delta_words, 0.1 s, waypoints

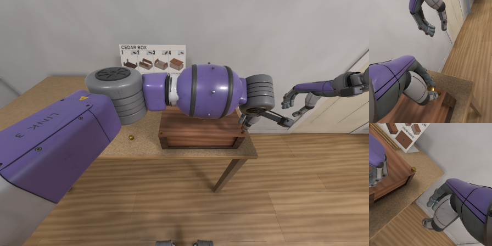R 402 316 345, 0 100 0, -26 0 96, 29, tips 15 25 124, 21 69 126, 4 68 125, -12 69 122. L 236 362 301, -1 100 0, -63 0 -77, 11, tips 17 -33 124, 20 -59 125, 4 -59 125, -12 -53 122. Base. Head 0 49. Camera 522, 0 75 66, 100 0 0

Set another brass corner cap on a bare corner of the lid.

R left 1 near 1 cw 1 open 1t501500500i500500500m500500500r500500500 L right 3 down 4 cw 1 close 11t502474489i500516493m501512494r500500500 B501500500 E501500
